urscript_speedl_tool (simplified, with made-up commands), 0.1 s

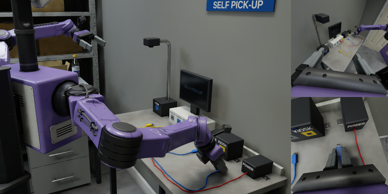R 268 543 885, 50 83 24, 44 0 -90, 17. L -252 186 1471, 80 39 -45, -53 11 -84, 94. Camera 563, 0 30 95, 100 0 0

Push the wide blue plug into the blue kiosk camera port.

right: speedl(in_tool([0.022, 0.000, -0.033, 0.00, 0.00, 0.00]), a=5)
right: rq_move(255)
left: speedl(in_tool([0.000, 0.000, 0.000, 0.00, 0.00, 0.00]), a=5)
left: rq_move(0)
